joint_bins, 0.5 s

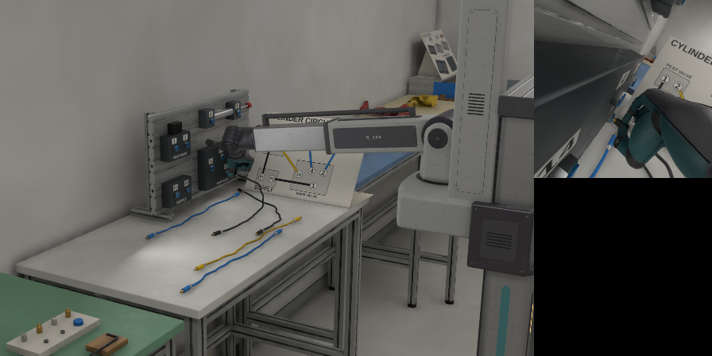R joints 3 82 233 -48 -67 100, 829 -172 75, 27 -14 -95, 8 -98 16, 0, tips 18 39 104, 19 58 103, 7 33 70, -8 29 63, -17 31 56. Torso joints 697. Base. Camera -485 2124 809, 44 -86 -27, -89 -46 0

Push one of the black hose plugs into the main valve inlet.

128 128 132 128 128 128 0 127 128 130 129 127 125 128 128 128 128 128 128 128 128 128 128 128 128 128
